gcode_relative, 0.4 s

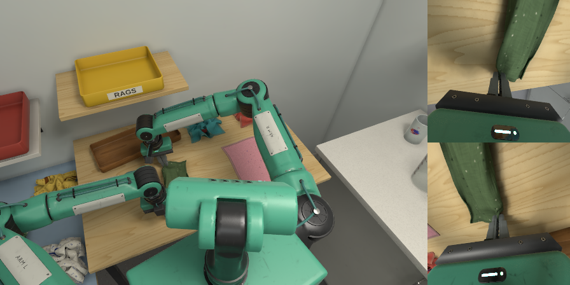R 608 -87 34, -5 -16 -99, 36 92 -17, 3. L 399 -4 34, -6 -17 -98, -36 -92 18, 4. Base. Camera -78 113 921, 57 -36 -74, -53 -85 1

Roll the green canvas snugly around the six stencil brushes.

T1 G91 G1 X1.9 Y3.9 Z-4.2 A0.0 B0.0 C0.0 S0.0
T2 G91 G1 X1.0 Y4.1 Z-4.0 A0.0 B0.0 C0.0 S0.0
